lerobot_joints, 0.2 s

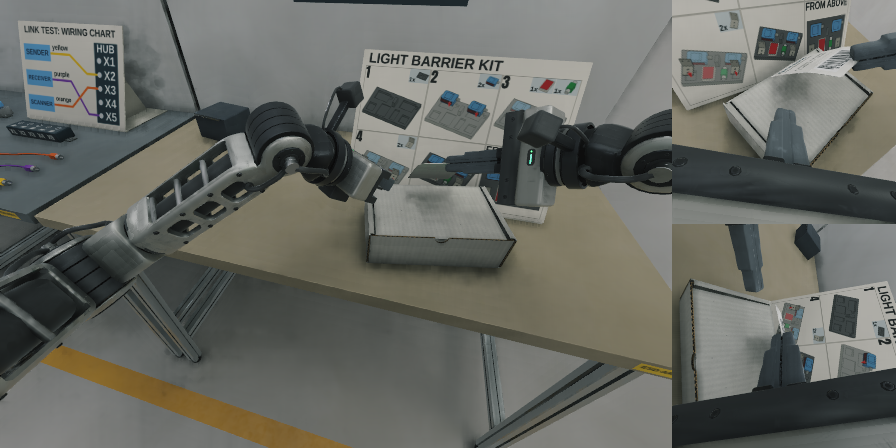R joints 96 58 -96 113 -96 25 -58, 522 -97 175, 56 69 -45, 57 7 82, 0. L joints 54 28 -48 112 -133 68 20, 517 4 134, 58 -58 -57, -70 -71 0, 0. Torso joints 362. Base. Head 10 42. Camera 122 14 392, 73 13 -67, 17 -98 0
{"right_j1.pos": 95.5, "right_j2.pos": 58.3, "right_j3.pos": -96.0, "right_j4.pos": 113.2, "right_j5.pos": -95.8, "right_j6.pos": 24.8, "right_j7.pos": -57.6, "right_grip.pos": 0, "left_j1.pos": 53.8, "left_j2.pos": 27.8, "left_j3.pos": -48.5, "left_j4.pos": 112.2, "left_j5.pos": -133.2, "left_j6.pos": 68.1, "left_j7.pos": 19.6, "left_grip.pos": 0, "t1.pos": 362.3, "forward.pos": 0.0, "left.pos": 0.0, "turn_left.pos": 0.0, "pan.pos": 10.0, "tilt.pos": 42.0}

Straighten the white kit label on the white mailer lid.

{"right_j1.pos": 95.0, "right_j2.pos": 58.3, "right_j3.pos": -96.1, "right_j4.pos": 113.1, "right_j5.pos": -96.4, "right_j6.pos": 24.4, "right_j7.pos": -57.5, "right_grip.pos": 0, "left_j1.pos": 53.8, "left_j2.pos": 27.8, "left_j3.pos": -48.5, "left_j4.pos": 112.2, "left_j5.pos": -133.2, "left_j6.pos": 68.1, "left_j7.pos": 19.6, "left_grip.pos": 0, "t1.pos": 362.2, "forward.pos": 0.1, "left.pos": 0.1, "turn_left.pos": 0.0, "pan.pos": 10.0, "tilt.pos": 42.0}
